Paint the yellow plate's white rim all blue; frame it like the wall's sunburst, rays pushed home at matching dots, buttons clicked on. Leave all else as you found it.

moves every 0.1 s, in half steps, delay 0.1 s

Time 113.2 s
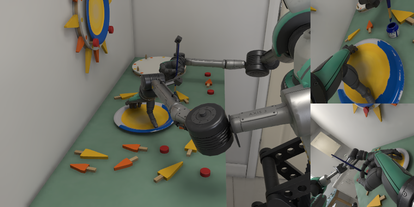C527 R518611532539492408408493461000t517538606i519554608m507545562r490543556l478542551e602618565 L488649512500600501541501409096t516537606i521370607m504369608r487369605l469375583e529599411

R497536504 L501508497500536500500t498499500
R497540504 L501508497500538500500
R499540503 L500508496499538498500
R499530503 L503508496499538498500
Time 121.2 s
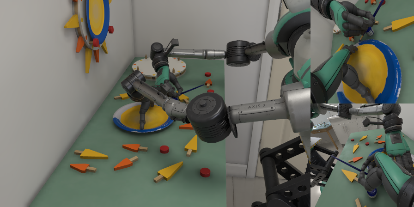C527 R520633524563570466457496410000t517538606i519554608m507545562r490543556l478542551e581606563 L488649511500600501482501402096t515537606i521370607m504369608r487369605l469375583e531597420

R525500441500534500500
R517500440500536500500
R512502438498534501500
R505502437498534501500
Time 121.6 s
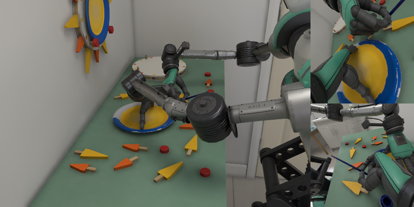C527 R525633512554571454438497421000t517538606i519554608m507545562r490543556l478542551e593609568 L489649511499600501482501402096t515536606i521370607m504370608r487369605l469375583e531597421

R500500442498532501500
R499498462499522498500
R499500485
hold
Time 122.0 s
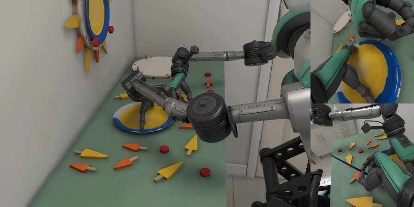C527 R525633501544570444424496435000t517538606i519554608m507545562r490543556l478542551e600609570 L489649511499600501482501402096t515536606i521370607m504370608r487369605l469375583e531597421

R498502501498500501500
hold
hold
R499480503 Lt501500500
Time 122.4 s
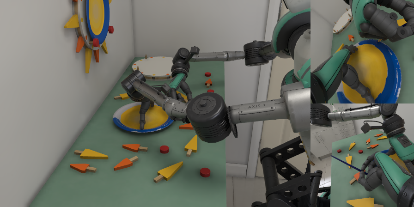C527 R525633501543570443423496436000t517538606i519554608m507545562r490543556l478542551e601609570 L489649511499600501482501402096t515536606i521370607m504370608r487369605l469375583e531597421

R499462507496502497500 L499506498
R494454519487504491500 L499496498
R490462529477508485500 L499486498499498498500
R487466537470510479500 L497484499499484498500m500500501
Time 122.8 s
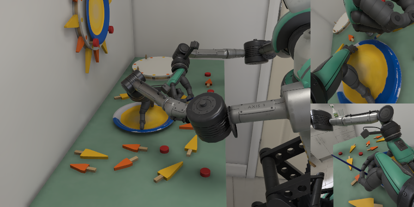C527 R525627502544567440422495437000t517538606i519554608m507545562r490543556l478542551e601608571 L489649511500600500482500402096t515536606i521370607m504370608r487369605l469375583e531597421

R487466542467510478500 L498488501500470500500t499500500m501500500
R487468546465510479500 L500496500500462500500m500500499
R486472549466512481500 L498498501500460500500m500500499
R487474551464512482500 L497498504500458500500
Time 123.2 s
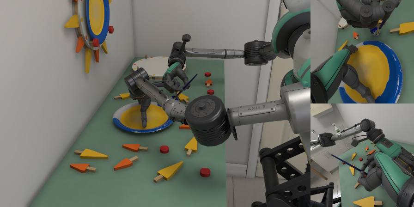C527 R522620510547546425417494444000t517538606i519554608m507545562r490543556l478542551e601609571 L488647511500600500499500400096t515536606i521370607m504370609r487369605l469375583e529597416

R490476552464510482500t503520489i507476472 L497498504500458500500
R491480554463510480500 L498500501500460500500
R491484554465510479500 L498500501500460500500
R492490553466510481500 L499500503500460500500e496492493
